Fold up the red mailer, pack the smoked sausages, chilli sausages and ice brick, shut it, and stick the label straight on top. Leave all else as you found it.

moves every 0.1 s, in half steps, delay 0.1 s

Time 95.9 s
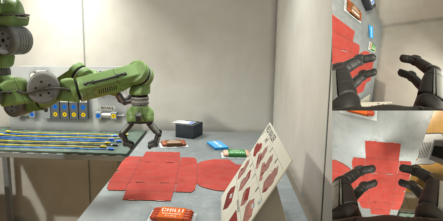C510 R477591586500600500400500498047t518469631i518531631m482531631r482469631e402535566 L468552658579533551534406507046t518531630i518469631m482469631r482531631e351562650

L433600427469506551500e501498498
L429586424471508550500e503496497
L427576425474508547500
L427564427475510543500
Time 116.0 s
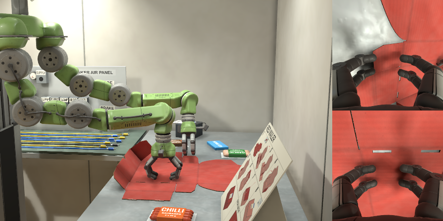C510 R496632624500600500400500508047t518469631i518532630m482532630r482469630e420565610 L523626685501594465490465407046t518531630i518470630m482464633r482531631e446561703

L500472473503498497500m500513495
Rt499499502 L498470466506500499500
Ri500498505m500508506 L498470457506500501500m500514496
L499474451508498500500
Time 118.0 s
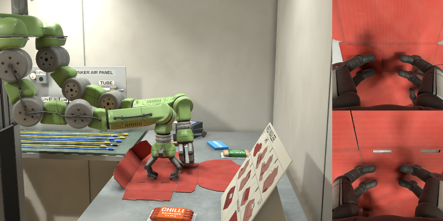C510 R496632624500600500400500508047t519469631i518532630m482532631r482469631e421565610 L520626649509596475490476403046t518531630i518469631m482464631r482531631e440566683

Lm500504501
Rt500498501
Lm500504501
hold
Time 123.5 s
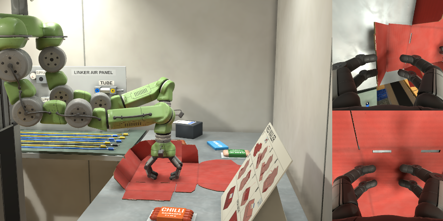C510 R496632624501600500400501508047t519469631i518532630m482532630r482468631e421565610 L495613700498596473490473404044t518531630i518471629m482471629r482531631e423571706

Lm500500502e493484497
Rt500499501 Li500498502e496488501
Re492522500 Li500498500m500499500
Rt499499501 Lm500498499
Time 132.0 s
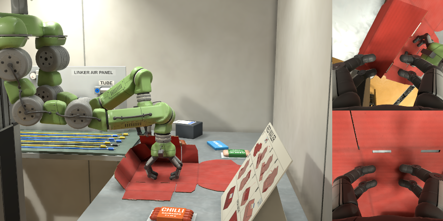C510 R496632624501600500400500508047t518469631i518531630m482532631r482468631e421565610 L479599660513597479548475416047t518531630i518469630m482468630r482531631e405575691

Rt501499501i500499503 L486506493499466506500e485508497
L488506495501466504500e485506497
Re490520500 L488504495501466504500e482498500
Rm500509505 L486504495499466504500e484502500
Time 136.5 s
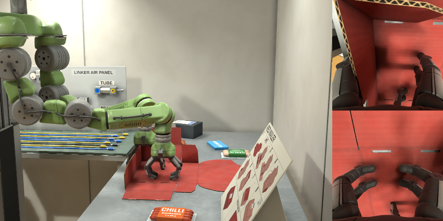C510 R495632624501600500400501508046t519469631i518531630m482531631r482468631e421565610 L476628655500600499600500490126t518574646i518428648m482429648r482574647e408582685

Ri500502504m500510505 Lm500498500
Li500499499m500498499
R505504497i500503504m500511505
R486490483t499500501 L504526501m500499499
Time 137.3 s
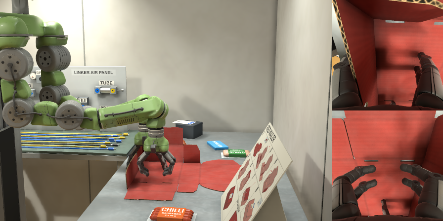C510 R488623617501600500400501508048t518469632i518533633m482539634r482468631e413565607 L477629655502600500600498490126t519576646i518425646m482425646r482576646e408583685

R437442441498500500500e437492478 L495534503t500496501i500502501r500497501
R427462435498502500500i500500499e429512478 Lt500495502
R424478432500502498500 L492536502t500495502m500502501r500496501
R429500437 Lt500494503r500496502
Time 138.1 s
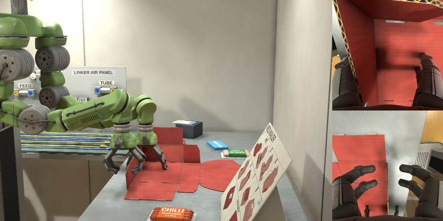C510 R462617594505600500400505509047t518468631i518531631m482532631r482469631e385568599 L477629655501600500600499490126t519577646i518425646m482425646r482576646e408583685

R548524493499470502500 Lt500491503r500494502
R557508497502464500500 Lr500493502
R559504507506462499500 Lr500493503
R557502515505462497500 Lt499491503i500505501m500504501
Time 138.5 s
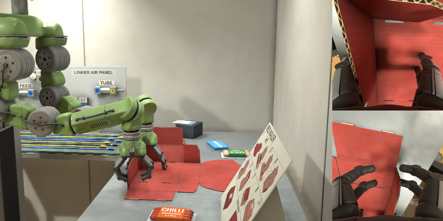C510 R473622594503600502401504483047t518468631i518531631m482532631r482469631e396569598 L478629655502600500600498490126t519576646i518424646m482424646r482575646e408583685

R555500526505462497500 Lt499490504i500506502
R551502535505464497500 Lm500505502
R547502542505464497500m500499499 Lm500505502r500493504
R536502549507464496500 Lt499489504
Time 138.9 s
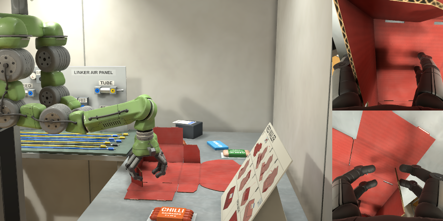C510 R483622600504600506409506460047t518468631i518531631m482532631r482469631e403567599 L478629655502600500600498490126t519576646i518424646m482424646r482575646e408583685

R529502555507464496500m500498499 Li500507502m500506502r500492503
R520500559507464496500 Li500507503r500492503
R511500563507462496500
R500500562507464496500 Lt499489504i500508503m500507503
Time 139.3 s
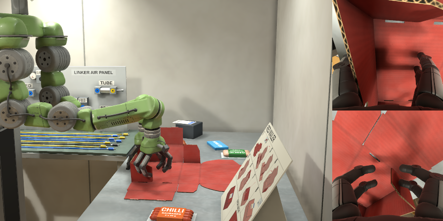C510 R487622612503599513423511437047t518468631i518531631m482531630r482469631e409566601 L478628655502600499600498490126t518575646i518424646m482424646r482575647e408583685

R492500560507464496500
R481500558507464496500 Lr500491503
R474500555507464494500 Lt499488504i500509504m500508503
R464500550505464495500
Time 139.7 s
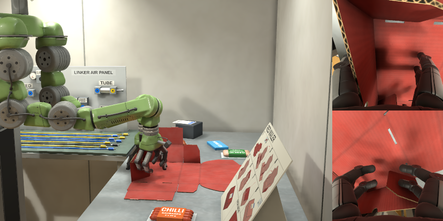C510 R484621625502598518444516419047t518468631i518531631m482531630r482469631e408566604 L478628655502600499600498490126t518575646i518425646m482425646r482575647e408583685

R459500543503464497500
R473500525501478498500
R492502510500492500500 Li500510503m500508503
Rm500499501 Lt500488504m500508503r500491503
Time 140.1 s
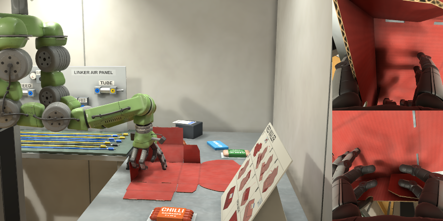C510 R477621632501598520464519409047t518468631i518531631m482532630r482469631e402567606 L478628655502600499600498490126t518575646i518425646m482425646r482574647e408583685

Lt500487504
hold
Lm500509503
Li500510504
Rm500498499 Li500511504
R502500500
R518472488
R538440470 Lr500491503
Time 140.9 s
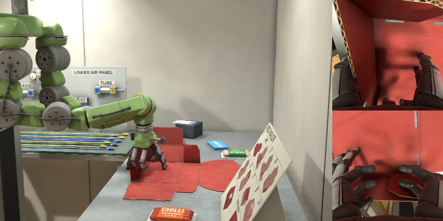C510 R477621632501598520465519408047t518468631i518531631m482532631r482469631e402567606 L478628655502600499600498490126t518575647i518425646m482425646r482574647e408583685

R558440449501500498500 Lt499486504m500510504
R565464435503494497500 Li500512504
R566494425505490495500m500501500
R565512419506488492500
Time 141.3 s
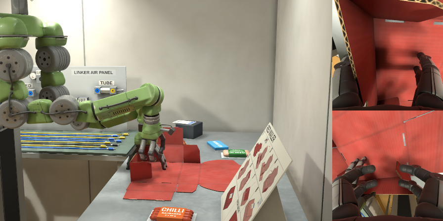C510 R489609621502597523467522408047t518468631i518531631m482531630r482469631e414559602 L478628655502600499600498490126t518574646i518425646m482425646r482574646e408583685

R563522419506486490500
R563524419505486488500 Li500512504
R564526421505488488500e548500458 Le506502499
R560526422506488490500e549498457 Le506500499
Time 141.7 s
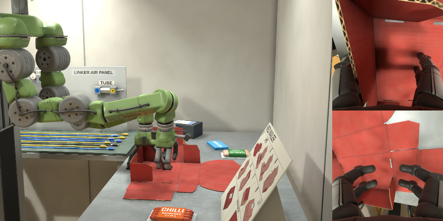C510 R503613604505596528479528407047t518468631i518531631m482531630r482469631e425557593 L478628655502600499600498490126t518574646i518425646m482425646r482574647e408583685

R552536432504490491500 Lm500511503
R543550447502492491500 Li500513504
R529566466 L490536502
R515572484500498498500
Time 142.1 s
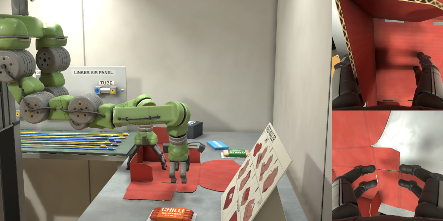C510 R513622591508595532487532406047t518468631i518531631m482531630r482469631e434556587 L478628655502600499600498490126t518574647i518426646m482426646r482574647e408583685

R506552501500500498500 Li500512504
R505522513
R504508518500500498500 Lt500486503m500509504
R502506516
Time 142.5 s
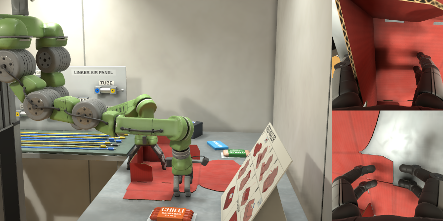C510 R514630592509594532488533406047t518468631i518531631m482531630r482469631e435561587 L478628655502600499600498491126t518574647i518427647m482427647r482574647e408583685

R501506514m500501501 Lr500492503
R503504514 Lm500508503
R502504510m500501502 Lt500487504
Li500510504
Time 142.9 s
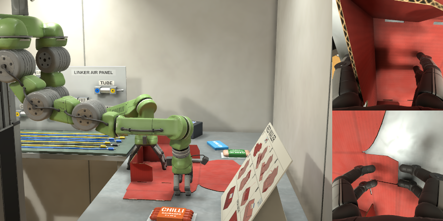C510 R515630594509595532488532406047t518468631i518531631m482531630r482469631e434562588 L478628655502600499600498491126t518573646i518427647m482427647r482574647e408583685

Rm500501502
hold
Lt500487505i500509503m500507502
R502506508 Lr500493503
R501506514502498500500 Lm500506502
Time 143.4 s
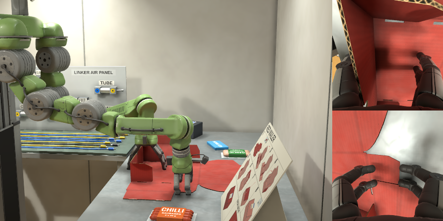C510 R515630594509595531488532406047t518468631i518531631m482531631r482469631e434562588 L478628655502600499600498491126t519573647i518427647m482427647r482573647e408583685

R501504512
R500502510504498499500m500499501 Li500508503
R500498508506500499500m500498501 Lt499488504m500505502
R499496506i500496499m500497500 Li500508502
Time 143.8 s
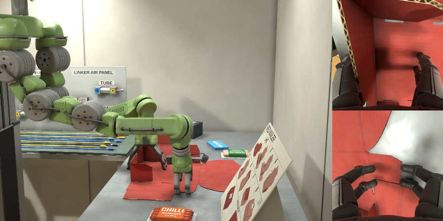C510 R515629596509594533490534407049t518469631i518533631m482536632r482469631e434564588 L478628655502600500600498491126t519573647i518427647m482427647r482573647e408583685

R501494506504502501500i500498500m500495500 Li500508502
R501490506m500493499 Lt499489503i500507502r500494502
R502484508502500500500m500492498 Lm500505501
R502482510m500491498 Lt499490503
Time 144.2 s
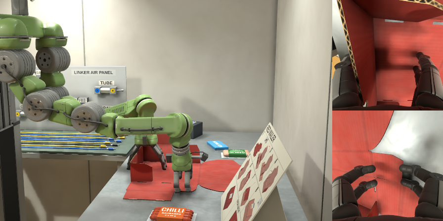C510 R514627596509593534489535407047t518469631i518531631m482537633r482469631e433564588 L478628655502600500600498491126t519573647i518427647m482427647r482573647e408583685

R503476514500500500500m500490497
R505472519496502501500m500489497 Li500506502m500504502
R505468528494502499500m500488496 Lt499491503r500495502
R507466537494500499500m500487497
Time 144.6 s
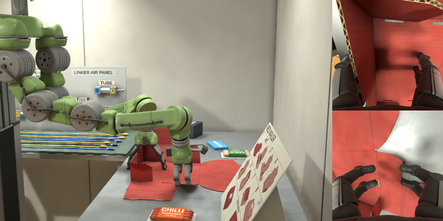C510 R515621597510594532489533406047t518469631i518531631m482537631r482469631e433563589 L478628655502600500600498491126t519573647i518427647m482427647r482573647e408583685

R509470545492500500500m500487497
R508476552492502502500m500487498 Lt499491503i500505502
R509484555494502501500i500501500 Lt499491503m500503501
R509492555494502501500m500492501 Lt499492503
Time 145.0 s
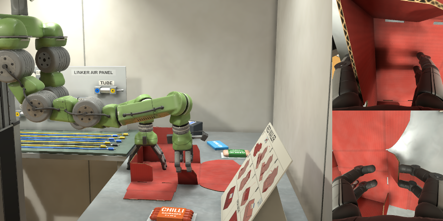C510 R516613605511596526489527404046t518468631i518531631m482527627r482469631e433560594 L478628655502600500600498491126t518574647i518427647m482427647r482574647e408583685

R509498555496500499500m500499504 Li500504502
R509504555500500498500m500503505 Lm500502501
R508514552m500507505
R508524550501502498500m500509505
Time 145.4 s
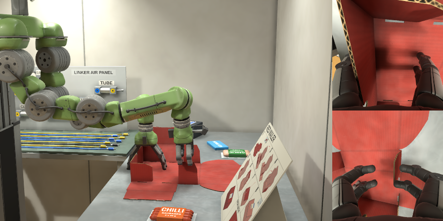C510 R517611617511597523489524404047t518468631i518532631m482520627r482469631e434560601 L478628655502600500600498491126t518574647i518427647m482427647r482574647e408583685

R506536544m500512506 Lt499493502i500503501
R507540539500500498500m500509503
R509540539499500496500m500507501 Lm500501501
R507542539 Li500503501
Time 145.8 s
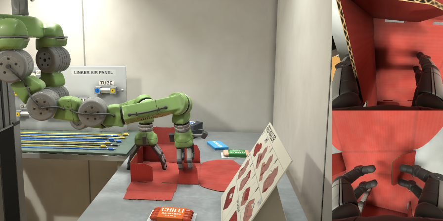C510 R518618626512597523489524404047t518469631i518532631m482532632r482469631e434562605 L478628655502600500600498491126t518574647i518427647m482427647r482574647e408583685

R505544532 Lt499494502
R504542526501500498500m500501499 Lm500501500r500495501
R503528514m500500499 Li500502501
R501514506m500499499
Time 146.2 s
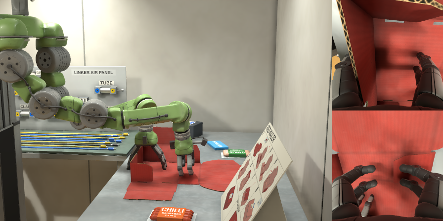C510 R519627632514596523489524404047t518469631i518532631m482535631r482469631e434565608 L478628655502600500600498491126t518574647i518427647m482427647r482574646e408583685

Rm500498500
R500508502
Rm500497501 Lr500496502
Rm500497502 Lm500501500
Rm500497502 Li500501500
Rm500497502 Lr500496502
hold
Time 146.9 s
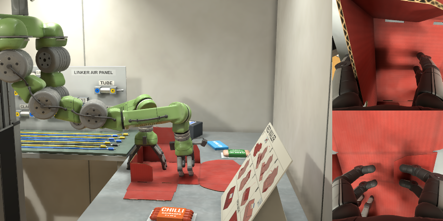C510 R519627632514596523489524404047t518468631i518532631m482532630r482469631e434565608 L478628655502600500600498491126t518574646i518427647m482427646r482574646e408583685

Lt500494503
R500502502 Li500501501m500500501
R495466503m500499502
R488424503
R485400495 Lr500496502
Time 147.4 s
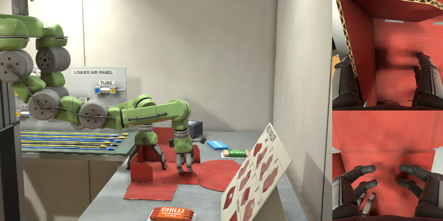C510 R518622633514596523489525404047t518468631i518532631m482530632r482469631e433565608 L478628655502600500600498491126t518573647i518426647m482426647r482573647e408583685

R478404487m500501499
R467440456503500503500 Lt500495502
R456484426503500505500
R450512409504498507500 Li500500501
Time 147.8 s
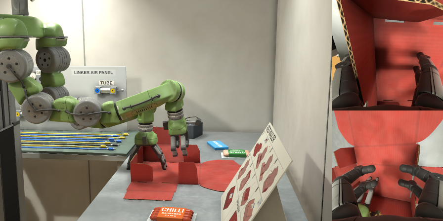C510 R510606624514596524489526404047t518468631i518532631m482531631r482469631e427564604 L478628655502600500600498491126t518574647i518427647m482426647r482574647e408583685

R449518407504498507500 Li500500501
R449522407504498507500 Li500500499m500500499
R449522407504498507500 Lt500496501i500500499
R449522407504498507500
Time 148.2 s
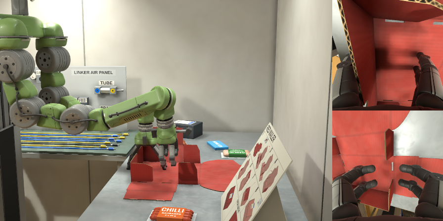C510 R501610607510596527489528405047t518468631i518532631m482531631r482469631e421568597 L478628655502600500600498491126t518574647i518426647m482426647r482574647e408583685

R449522407503498505500
R449522407503498505500
R452524411504498507500
R459534423504498507500
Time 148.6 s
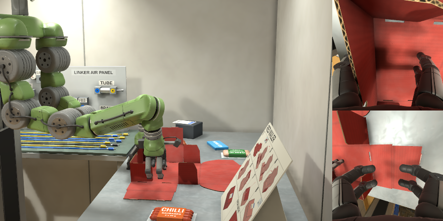C510 R489614586507595530490531405047t518468631i518532631m482531631r482469631e414570589 L478628655502600500600498491126t519574647i518426646m482426646r482574647e408583685

R467546440 Lr500496501
R479564462501500504500 Lt499496502m500499501
R491570481500500502500
R500550500
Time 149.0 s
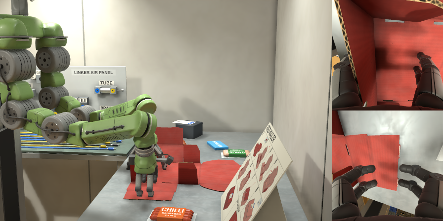C510 R483625575503594533489533406047t518468631i518532631m482531631r482469631e410572583 L478628655502600500600498491126t518574647i518426646m482426646r482574646e408583685

R503522514
R504506518 Li500500501
R504502516 Lm500501500
R505500513
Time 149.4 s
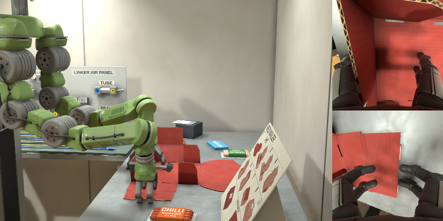C510 R483630577503595532489533406047t518468631i518532631m482531631r482469631e410575584 L478628655502600500600498491126t518574647i518426647m482425647r482574646e408583685

R505500511 Lt500496501
R504502509
Ri500498500 Lr500495502
Ri500497500
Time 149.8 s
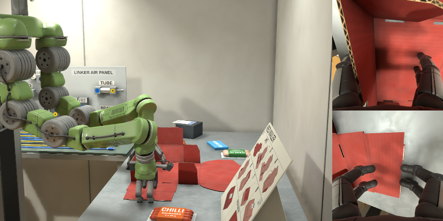C510 R483629578504595532489532406050t518468631i518534631m482534631r482469631e409575585 L478628655502600500600498491126t519575646i518426647m482426646r482574646e408583685

Rm500496499
Ri500496499
R503502505506500501500i500495499m500495499 Li500500499
R504498507510500500500 Lr500495503
R503494505516500498500m500494499 Lt499495502m500501500
R503492505524498496500i500494499
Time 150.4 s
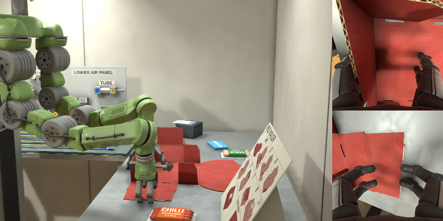C510 R483629578504593536489536407050t518469631i518534631m482534631r482469631e410575584 L478628655502600500600498491126t519575646i518426646m482426646r482575646e408583685

R503490503528498497500m500493499
R502486501532500496500i500493499m500492499
R502484501532500496500i500492499 Li500500501m500502501r500494502
R503484503528500497500m500492498 Lt499494503
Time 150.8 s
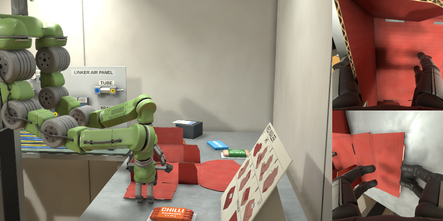C510 R483626578506585552490552415049t518469631i518534631m482534631r482469631e411574579 L478628655502600499600498491126t519575646i518426646m482425646r482575647e408583685

R504484507516500498500i500493498m500492498e504502489 Lr500493502
R503484514504500499500e499504502
R505480521490500502500e496500517 Lt499494502
R507474529480500503500i500496500m500495500e494498528
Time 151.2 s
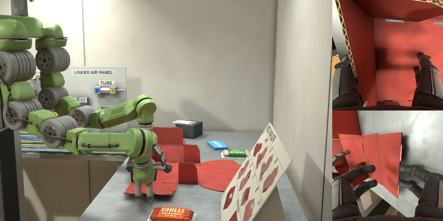C510 R483623577507579561491561421046t518468631i518530630m482530629r482469631e412574577 L478628655502600500600498491126t519575647i518425647m482425646r482574646e408583685

R507474537472500505500
R508476543466498506500i500497501m500496501 Li500501501m500503502
R507480548465498506500i500498501m500497501
R508484550465500506500
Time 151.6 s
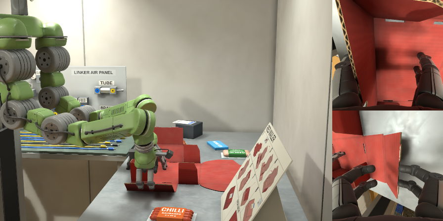C510 R484616583505592540490540409045t518468631i518529629m482529629r482469631e410571586 L478628655502600500600498491126t519575646i518425647m482425646r482575646e408583685

R507494537479500505500m500498502 L491536504501502512500i500502500
R505502519492500502500i500500502m500499502 Lr500493503
Rm500500502 Lm500503501
Ri500501502
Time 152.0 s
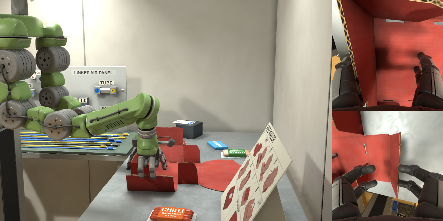C510 R484613588503597526489526404044t518468631i518528630m482529630r482469631e410570590 L478628655502600500600498491126t518575646i518426647m482426647r482575646e408583685

Ri500502502m500501502 Lt499493503r500492503
R500510490500500502500i500502501
R496514458497500503500i500502501
R495520437494500501500m500500501
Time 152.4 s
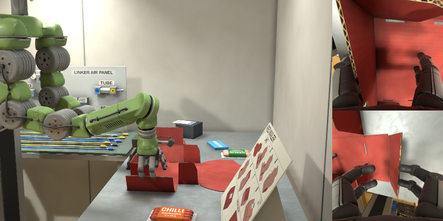C510 R484613587503597525489525404046t518468631i518531631m482531631r482469631e410570589 L478628655502600500600498491126t518575646i518426646m482426647r482575646e408583685

R496532439492500502500i500501499m500501499 Lr500492503
R497548460494500501500 Lm500504501
R500562484 Li500502501
R503560512500500500500 Lt499493502r500491503
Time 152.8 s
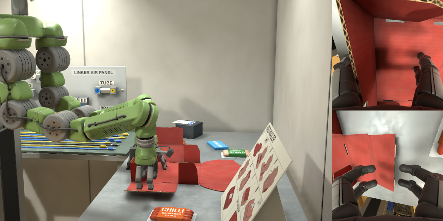C510 R483620575502598521489521403047t518469631i518531631m482531631r482469631e410572586 L478628655502600500600498491126t518575647i518426646m482425646r482575646e408583685

R507540539503500497500
R510520557505500497500
R509508566505500497500
R509500566505502497500 Lt499493503i500503502m500505502
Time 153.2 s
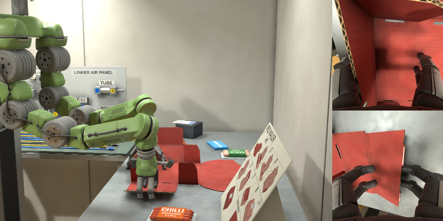C510 R484629583503597524489524404047t518469631i518532631m482531631r482469631e409578590 L478628655502600500600498491126t518575646i518425646m482425646r482574646e408583685

R510490561505502497500
R510478549503500495500
R505462538503500493500
R502452534501502494500i500495499m500495499
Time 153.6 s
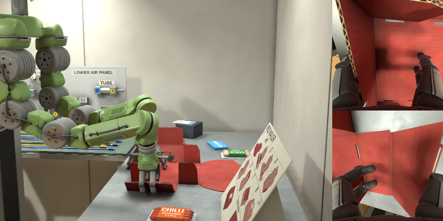C510 R485627593506596526489526404051t518469631i518536631m482536631r482469631e407578592 L478628655502600500600498491126t518575647i518425647m482426646r482574646e408583685

R502448536499502494500i500494499m500495499
R500452541499502494500i500494499m500494499
R497456546501502496500i500494499 Lm500505502
R496460552i500495499m500495499 Li500504501
